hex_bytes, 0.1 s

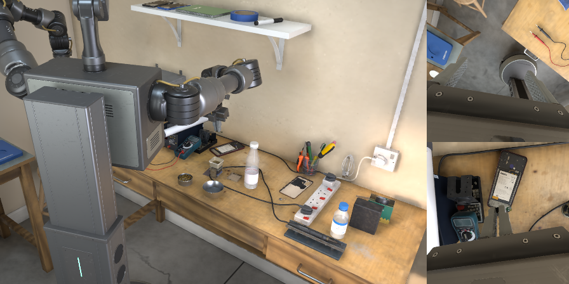R 41 816 1619, 13 96 26, 89 0 -46, 6. L -628 630 1621, 0 100 0, 97 0 -25, 110. Base. Camera 950, 1 48 88, 100 -3 0

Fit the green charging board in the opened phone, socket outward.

7C77DF84F7BF7F68D7F5B800800800800800800000800800800
